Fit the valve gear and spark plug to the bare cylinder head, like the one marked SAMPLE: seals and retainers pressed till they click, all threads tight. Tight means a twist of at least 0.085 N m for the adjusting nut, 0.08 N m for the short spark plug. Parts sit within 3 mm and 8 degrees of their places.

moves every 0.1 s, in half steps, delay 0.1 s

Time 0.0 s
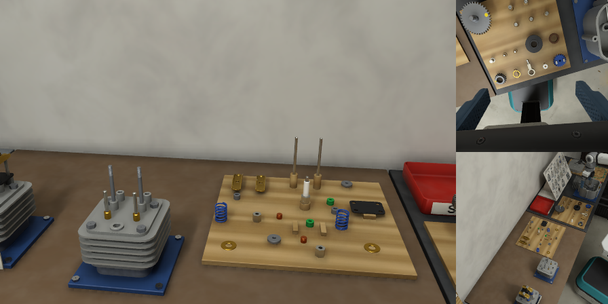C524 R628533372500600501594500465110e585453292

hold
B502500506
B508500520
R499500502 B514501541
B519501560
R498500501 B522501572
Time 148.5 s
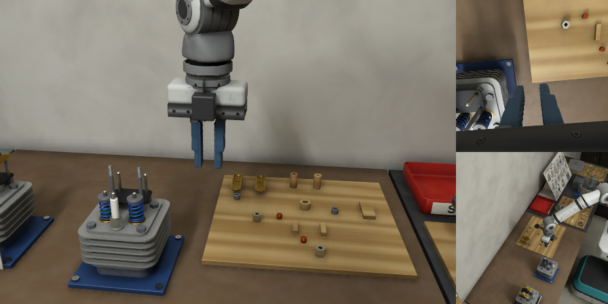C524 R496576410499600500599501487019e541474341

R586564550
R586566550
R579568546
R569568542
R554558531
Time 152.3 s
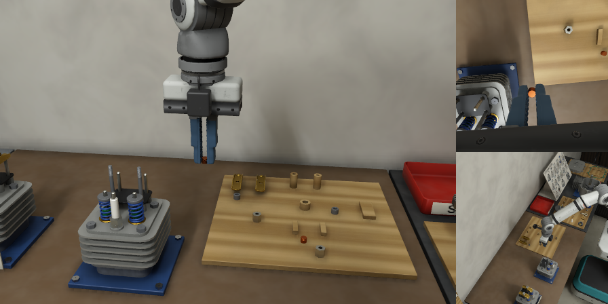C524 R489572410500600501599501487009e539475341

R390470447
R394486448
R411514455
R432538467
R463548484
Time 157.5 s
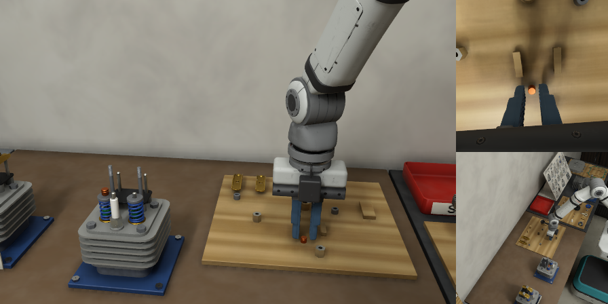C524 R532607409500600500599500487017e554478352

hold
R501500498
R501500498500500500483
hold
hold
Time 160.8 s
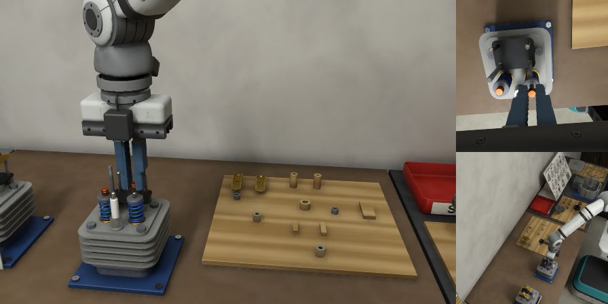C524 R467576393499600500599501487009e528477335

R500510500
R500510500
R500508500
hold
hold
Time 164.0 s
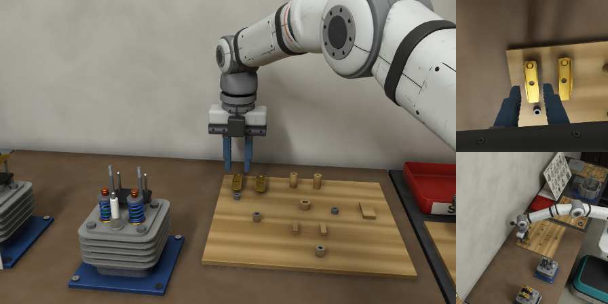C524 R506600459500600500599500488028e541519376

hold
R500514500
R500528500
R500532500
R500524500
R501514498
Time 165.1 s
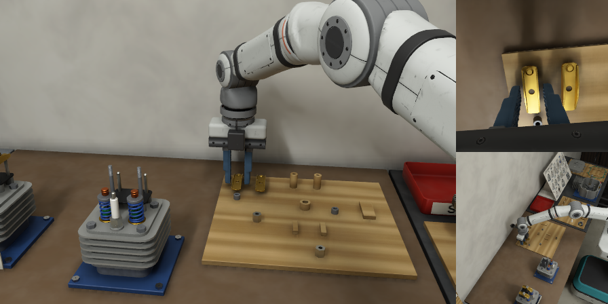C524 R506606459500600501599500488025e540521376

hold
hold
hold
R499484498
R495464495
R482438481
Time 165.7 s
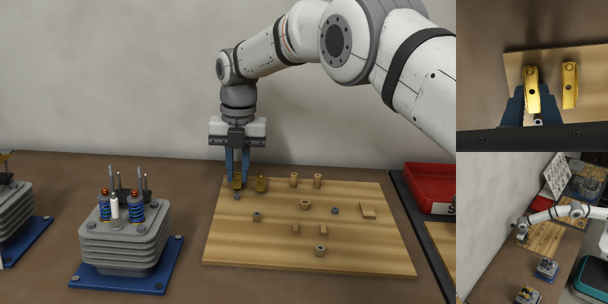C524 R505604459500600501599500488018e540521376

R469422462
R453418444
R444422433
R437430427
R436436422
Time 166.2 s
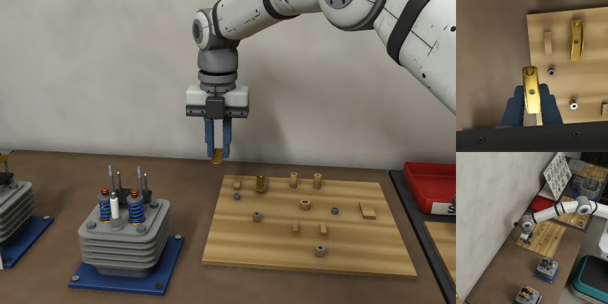C524 R494585446500600501599500488018e537505367

R435442420
R431448419
R430454416
R430458415500502500500
R428462414
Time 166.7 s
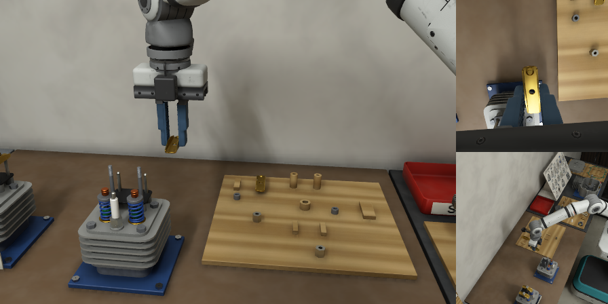C524 R476571424500600501599500488018e531491353

R428468414
R433482419
R440494430
R459508452
R478516475
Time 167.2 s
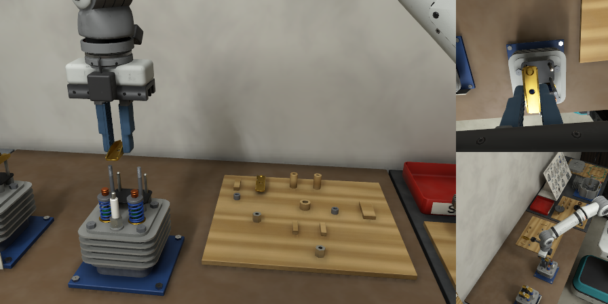C524 R459566403500600501599500487018e524485341

R492512492
R499504498
hold
hold
R500506500
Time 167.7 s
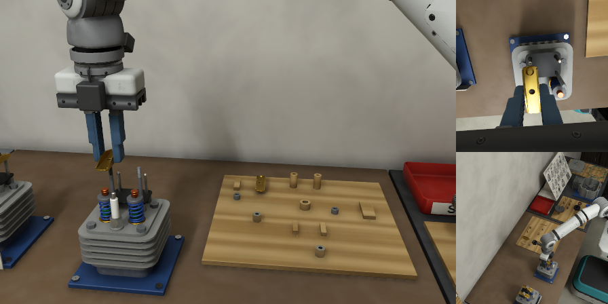C524 R457568401500600501599500487018e522485340

R500510500
R500512500
R500514500
R500522500
R500530500
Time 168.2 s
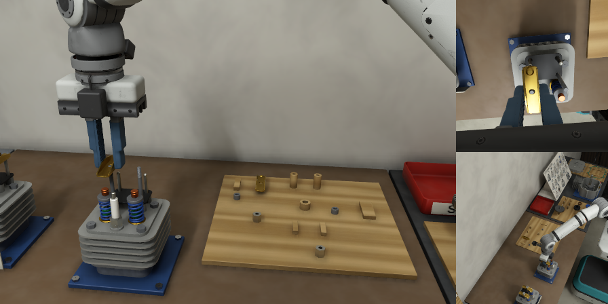C524 R457571401500600501599500487018e522486340

R500526500
R500514500499502502500
R500504500
R502502501500500500500
hold
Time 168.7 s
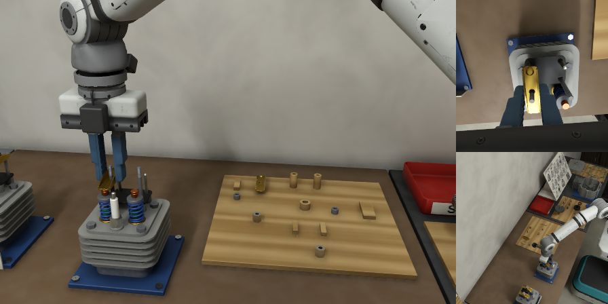C524 R457576401499600500599501487018e521487341

R500500500
R500500500500500500510
R500500500500500500508
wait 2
R500496500
R500480500
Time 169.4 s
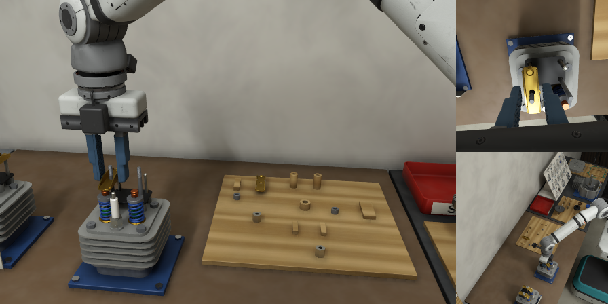C524 R457576402499600501599501487026e521487341

R502462501
R515454512
R531462529
R558484555
R579504574
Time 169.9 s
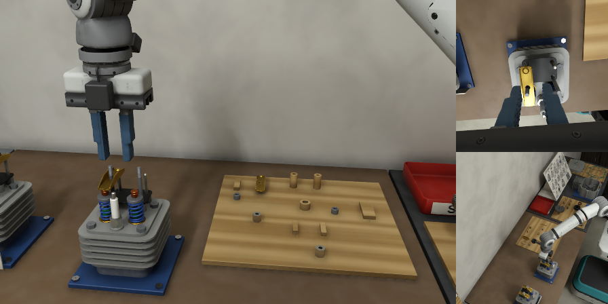C524 R460568404499600501599501487026e524485341

R589522582
R591534583500498500500
R589542582
R589546582
R588550582
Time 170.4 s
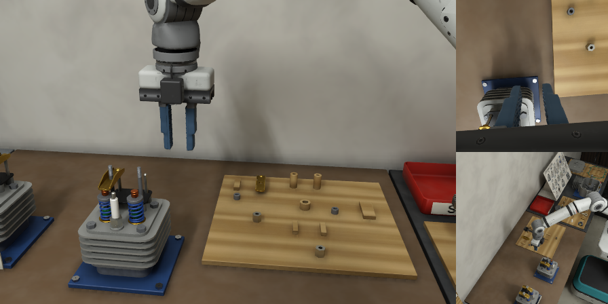C524 R483574425499600500599501488026e533488352

R586552581
R586556579501498498500
R585558577
R578562573
R569562565
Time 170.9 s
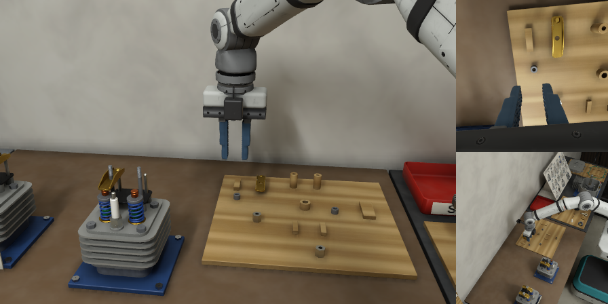C524 R506588447500600500599500489026e542500367

R550552545
R529536524
R510518509
hold
hold
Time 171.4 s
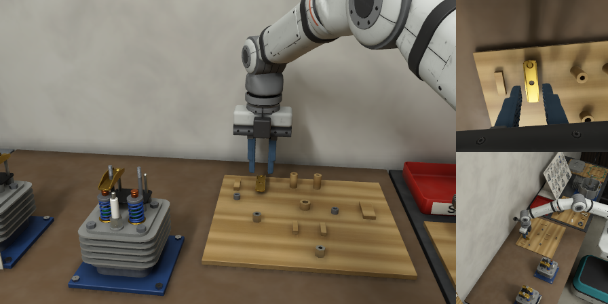C524 R518600457500600500599500489026e547511375

hold
hold
R500514500
R500528500
R500532500
R500524500
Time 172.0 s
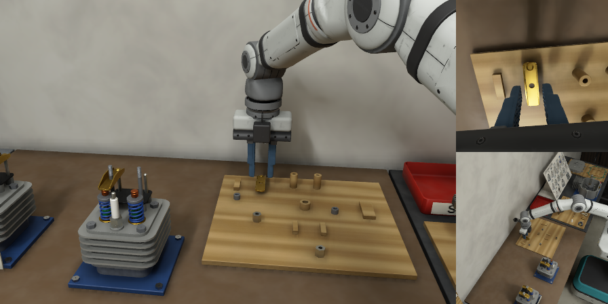C524 R518603458500600500599500489026e546512375

R501514498
hold
hold
R500498500500500500482
hold
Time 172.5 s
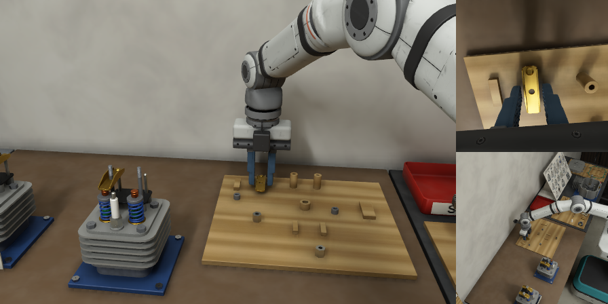C524 R518607457500600501599500489026e546514376

hold
hold
hold
hold
R498482499
R497464497
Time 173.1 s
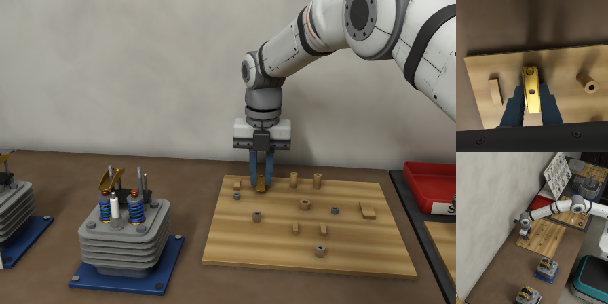C524 R518607458500600500599500489018e546514376

R484446481
R469438462
R451432443
R440432430
R434434422
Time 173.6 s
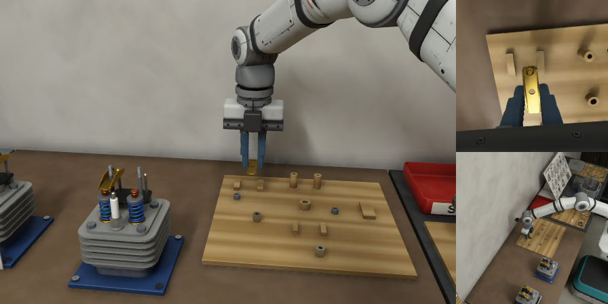C524 R511593450500600501599500489018e544502369

R433438419
R431444419499502502500
R429446418
R429448418
R428452416
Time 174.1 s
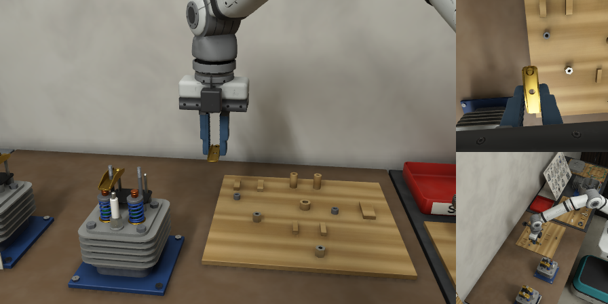C524 R493577429499600501599501488018e538486354

R428456416
R428462414
R433474419
R440488430
R459504454
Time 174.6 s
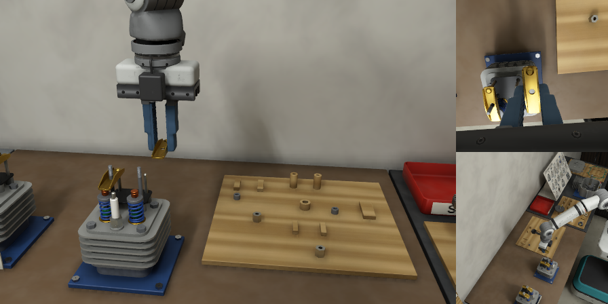C524 R474567407499600501599501488018e532478340

R478514475
R492512490
hold
hold
hold
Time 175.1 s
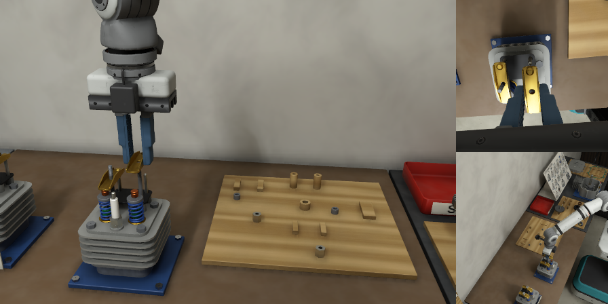C524 R468569400499600500599501488018e529478337

R499504502
R499510502500502500500
R500512500
R500514500
R501522498
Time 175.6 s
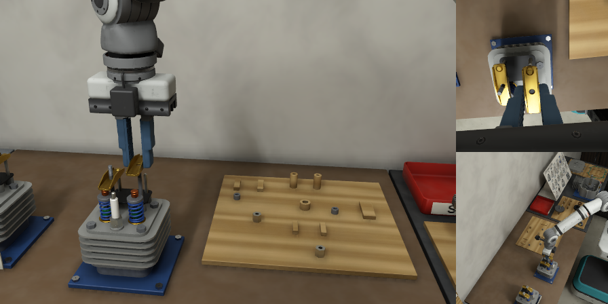C524 R468570400499600501599501487018e529479338

R502530501
R500526500
R500516500
hold
hold
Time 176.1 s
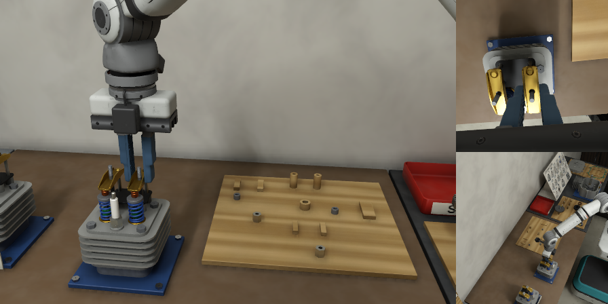C524 R468576400499600500599501487018e528480339

hold
R500500500500500500510
R500500500500500500508
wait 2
R500490500
R500472500
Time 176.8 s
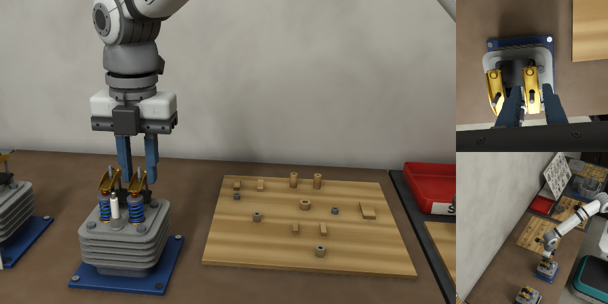C524 R468576400499600500599501487026e528480339

R505462505
R515462514
R531478538
R550500561
R564524578500500500496
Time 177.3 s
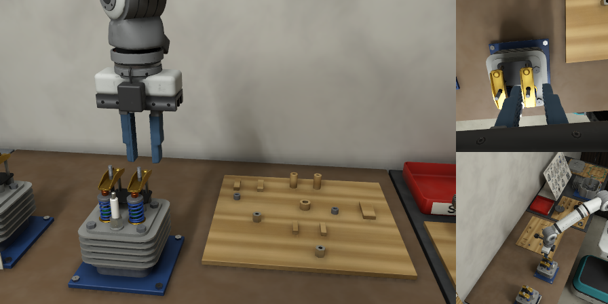C524 R471569404499600501599501487026e531479339

R568538585
R570548585
R569556583
R567562581
R565566580
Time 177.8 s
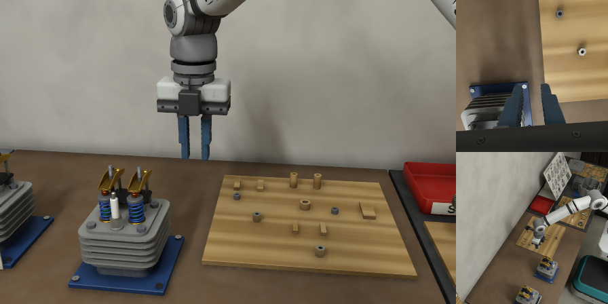C524 R489579426499600500599501487022e536486353

R560568575
R555570565
R541564548
R524548527
R509528513
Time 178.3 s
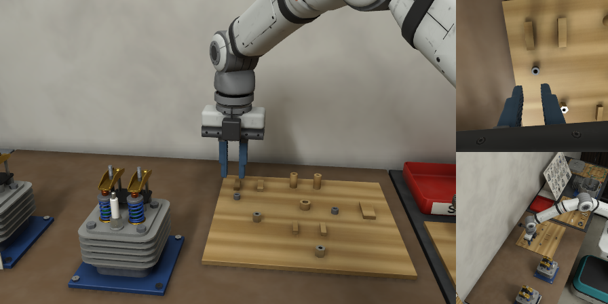C524 R504597444499600500599501487022e540501367

R501512502
R500502500
hold
hold
R501514498
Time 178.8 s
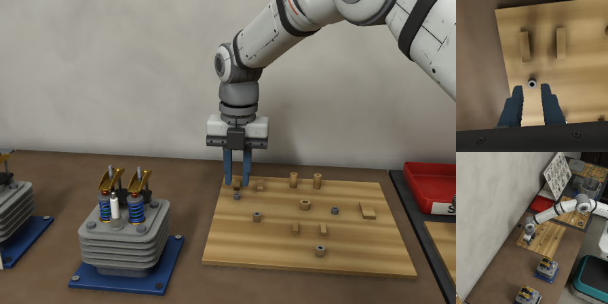C524 R505601446499600501599501487022e541504368

R501528498
R500532500
R500526500
hold
R500504500
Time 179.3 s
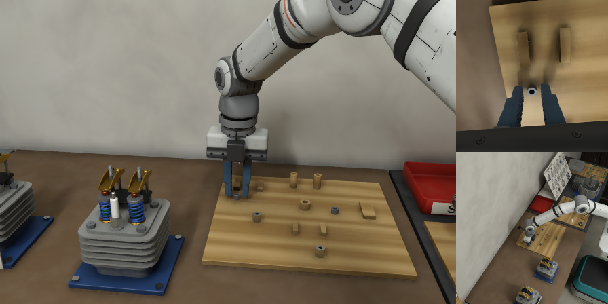C524 R505607445499600501599501487022e540506370

hold
R500500500500500500478
hold
hold
hold
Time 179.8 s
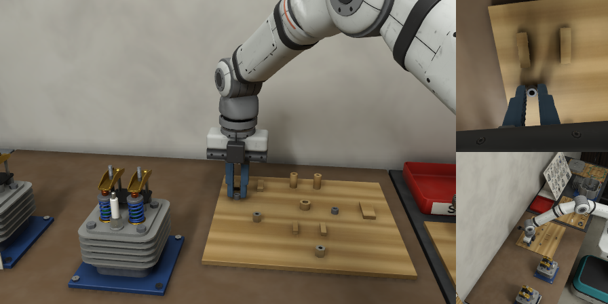C524 R505607446499600501599501487013e540507370

hold
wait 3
R497482497
R493460494
R479434480
R462418463
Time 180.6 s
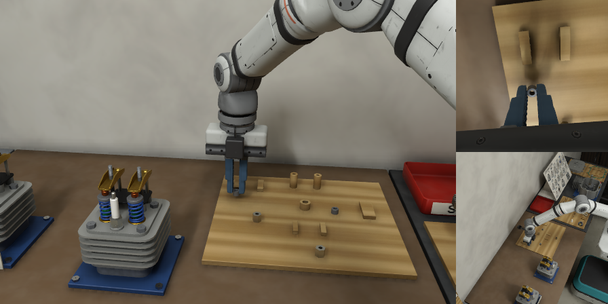C524 R504603445499600501599501487012e540504369

R443414449
R433418440
R429426435
R426430430
R422436427
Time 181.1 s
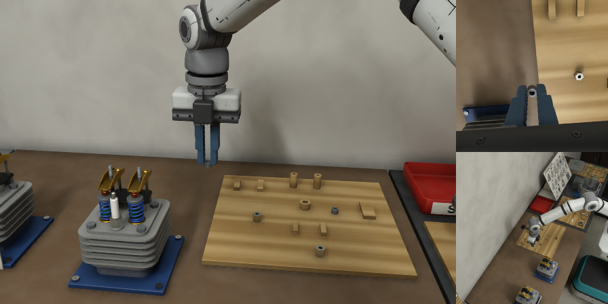C524 R490582432499600501599501487012e535491357

R421440426
R419448426
R419454426
R422466429
R431480435
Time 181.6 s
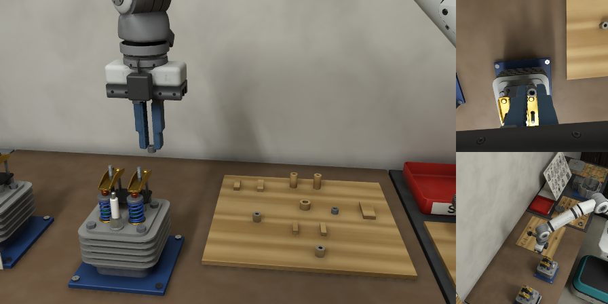C524 R468567412499600501599501487012e528484344

R450500455
R471514476
R490514491
hold
hold
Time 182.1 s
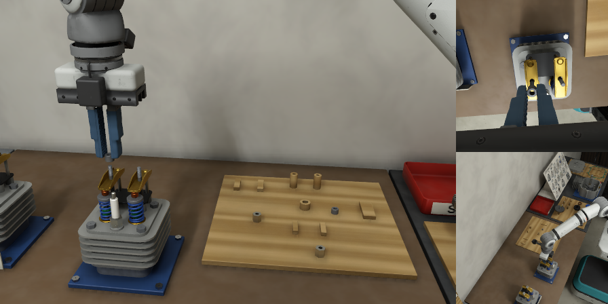C524 R457567402499600501599501487012e523485340

hold
R500506500
R500510500
R500512500
R500512500
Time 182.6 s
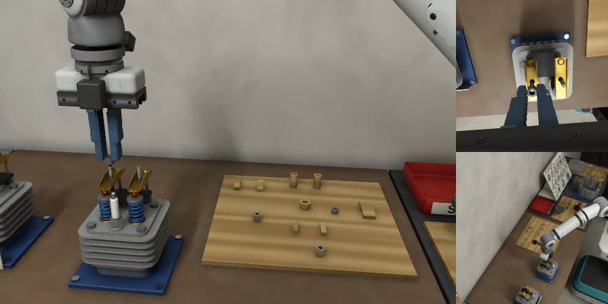C524 R457568402499600501599501487012e523485340

R501516498
R501522498
R500520500
R500512500
R500506500
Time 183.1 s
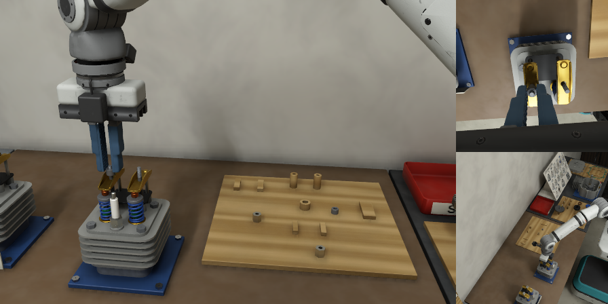C524 R457573401499600501599501487012e522486340

hold
hold
hold
R500498500500500500510
R500498500500500500508
hold
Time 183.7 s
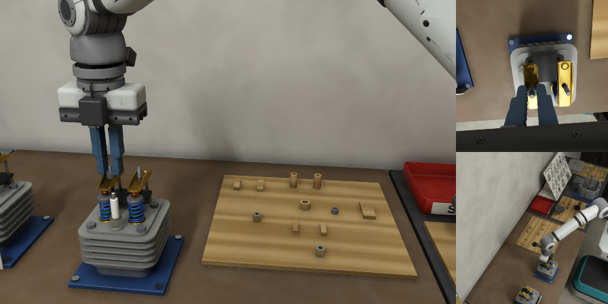C524 R457573401499600501599501487012e522486341

hold
R502490501
R502474501
R517466505
R544472514
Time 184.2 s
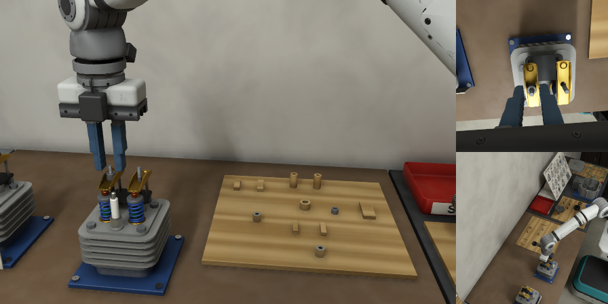C524 R457571402499600501599501487020e522485340

R574486524
R601502534
R614516537
R618524538
R616530538
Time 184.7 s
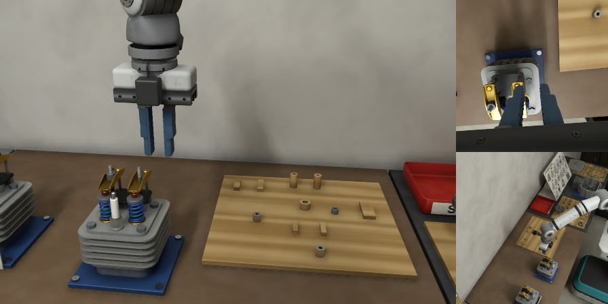C524 R478569408499600501599501487020e534478341

R616534538
R616536538
R614538537
R612542537
R612546537
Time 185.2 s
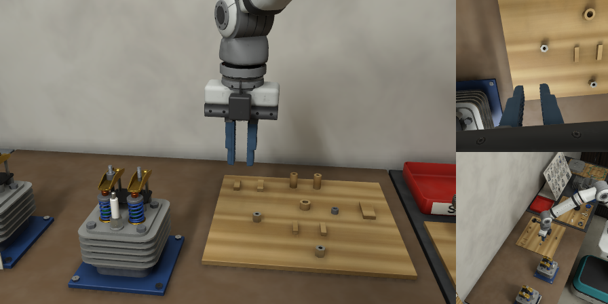C524 R509578419499600501599501487020e547475346

R612548537
R612550537501500498500
R607552533
R597554531
R576550525
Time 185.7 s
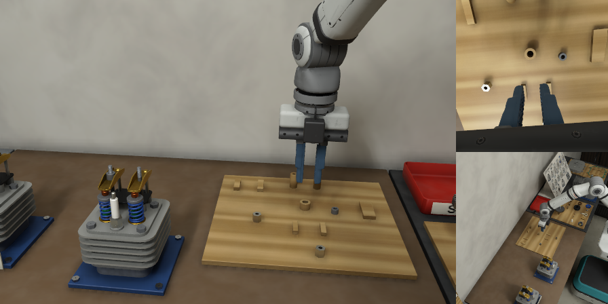C524 R539592428499600501599501487020e559479355

R547542517
R523526506
R508510502
hold
R498500499
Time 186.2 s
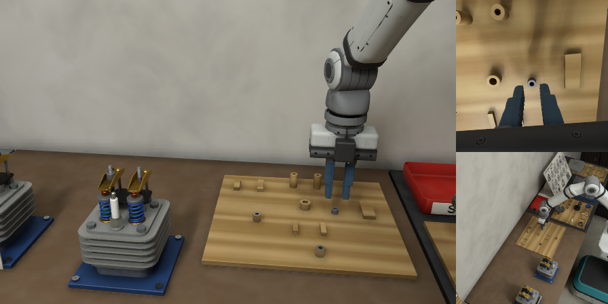C524 R551601432500600501599500487020e564484361

hold
hold
R500514500
R500528500
R500532500
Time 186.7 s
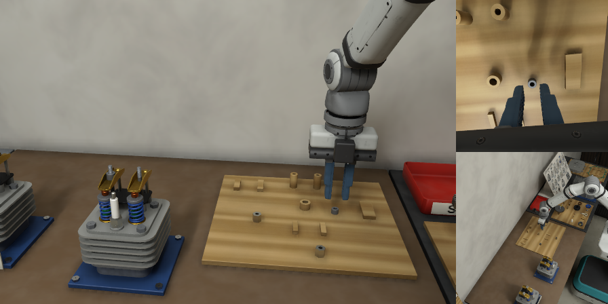C524 R550602432500600501599500487020e564484362

R500524500
R501514498
hold
hold
R500498500500500500480
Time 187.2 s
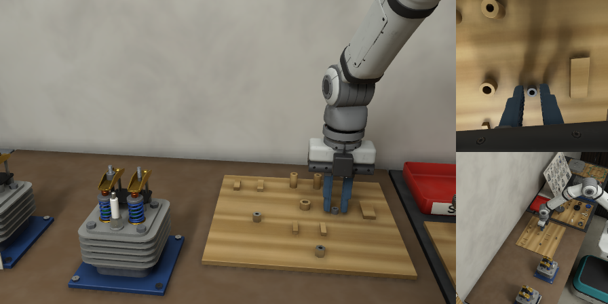C524 R550607432500600501599500487020e563487364

hold
hold
hold
hold
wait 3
R496480499
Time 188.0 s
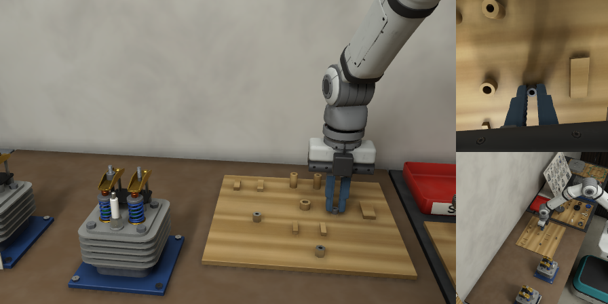C524 R550607432500600501599500487012e563487364

R487460494
R461438483
R435428474
R414426466
R403430461
